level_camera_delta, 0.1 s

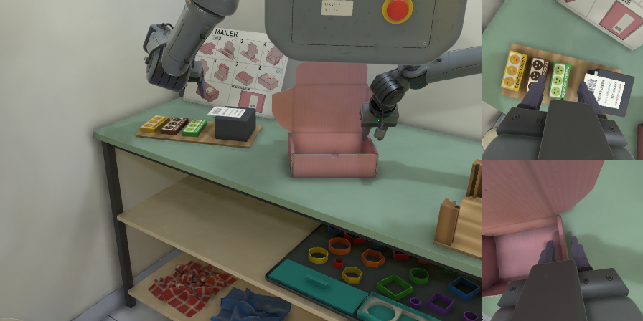R 368 589 1357, 1 84 54, 100 0 -2, 34. L -170 541 1623, 10 88 46, 98 0 -22, 64. Base. Camera 686, -1 44 90, 100 2 0

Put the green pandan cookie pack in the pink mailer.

R519482485498500500500 L500547499500500500500 B500500500
